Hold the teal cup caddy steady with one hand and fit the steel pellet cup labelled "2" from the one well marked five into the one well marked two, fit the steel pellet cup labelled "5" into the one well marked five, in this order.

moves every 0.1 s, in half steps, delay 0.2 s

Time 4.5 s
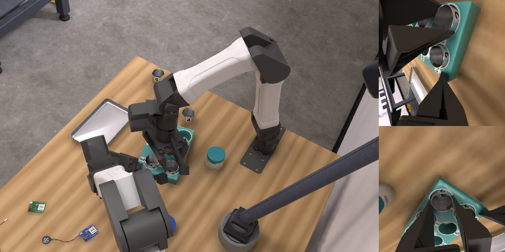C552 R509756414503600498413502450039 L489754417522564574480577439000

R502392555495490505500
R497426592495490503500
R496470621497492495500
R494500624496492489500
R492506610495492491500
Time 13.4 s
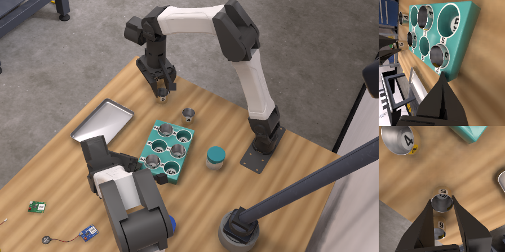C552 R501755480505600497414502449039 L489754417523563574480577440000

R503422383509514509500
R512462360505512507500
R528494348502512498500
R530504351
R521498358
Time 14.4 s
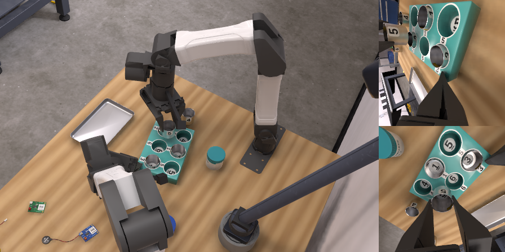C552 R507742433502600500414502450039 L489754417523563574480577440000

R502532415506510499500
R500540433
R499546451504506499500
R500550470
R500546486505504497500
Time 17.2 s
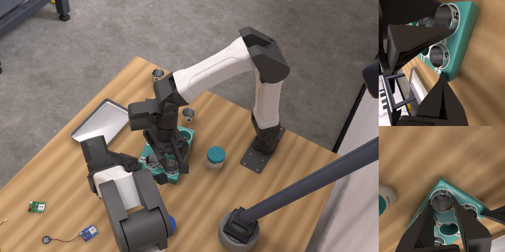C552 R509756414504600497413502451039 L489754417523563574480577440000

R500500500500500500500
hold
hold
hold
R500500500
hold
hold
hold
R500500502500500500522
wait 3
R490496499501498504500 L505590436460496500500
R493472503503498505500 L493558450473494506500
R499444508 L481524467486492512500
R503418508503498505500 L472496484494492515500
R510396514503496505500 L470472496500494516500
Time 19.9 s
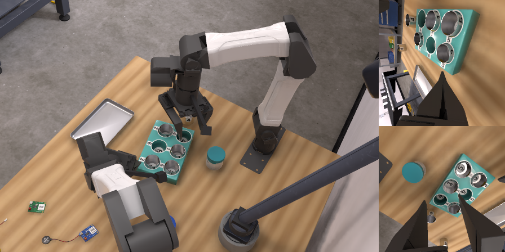C552 R522734428502600497412500452061 L488745413523563574480578440000

L504462460502506498500
L505474450498506498500
L506480446
L508486445
L508490445
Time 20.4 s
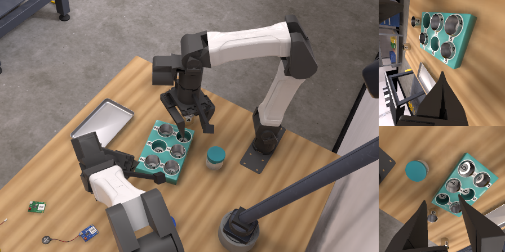C552 R522734429503600497413501452061 L486739409522562575479578441000

L508490449
L507488454
L506488456
L508488459
L508490461
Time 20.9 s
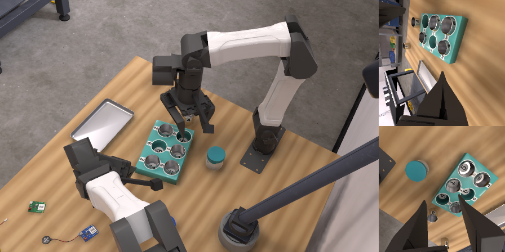C552 R522734429503600497413501452061 L485737402522563574479578440000

L507490465
L509492469501504496500
L508494473
L509494477501502496500
L509494479
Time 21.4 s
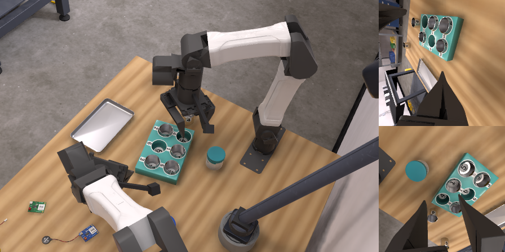C552 R522734429503600497413501452061 L484735398522563574479577440000

L511496483
hold
hold
hold
hold
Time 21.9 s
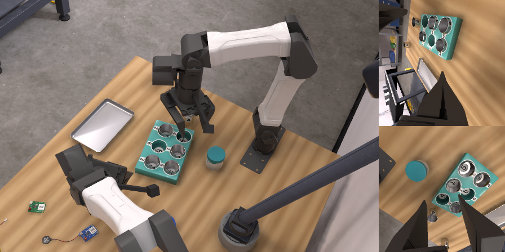C552 R522734429503600497413501452061 L483735397522563574480577440000

hold
hold
hold
hold
hold
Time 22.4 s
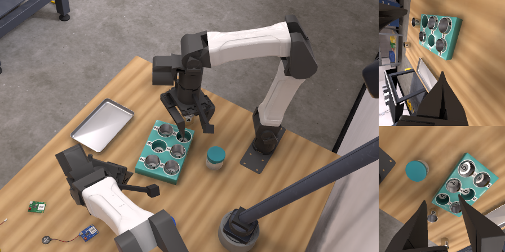C552 R522734429503600497413501452061 L483735397522563574480577440000

hold
hold
hold
hold
hold
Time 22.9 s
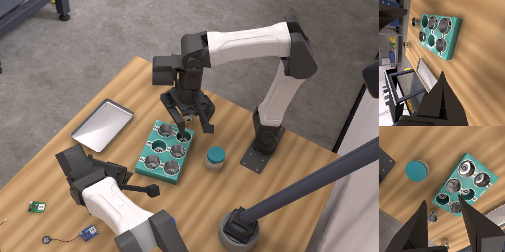C552 R522734429503600497413501452061 L483735397522563574480577440000

done
